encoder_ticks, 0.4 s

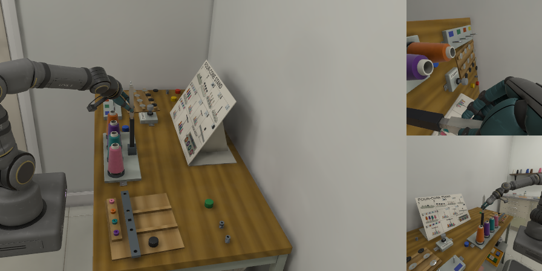R joints -57 -16 -24 123 29 25 -94, 399 250 196, 61 5 -79, -2 100 4, 8, tips 11 27 104, 19 48 105, 4 49 105. Torso joints 383. Base. Camera 314 -892 780, 26 82 -51, 97 -24 10
1403,1869,1780,3448,2378,2327,980,8,11,27,104,19,48,105,4,49,105,383,0,0,2048

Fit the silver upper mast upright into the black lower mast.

1383,1877,1757,3469,2410,2302,942,0,15,46,97,17,37,100,4,42,102,383,0,0,2048
